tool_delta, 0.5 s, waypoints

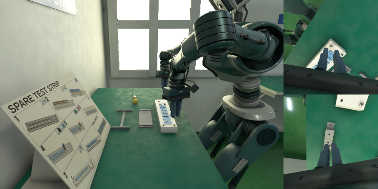R 149 323 1192, 0 100 0, -92 0 -38, 8. L 143 318 736, 0 100 1, -88 0 -47, 15. Base. Camera 402, 0 30 96, 100 0 0

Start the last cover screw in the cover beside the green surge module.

R550526500500500388492 L500500500 B500500500
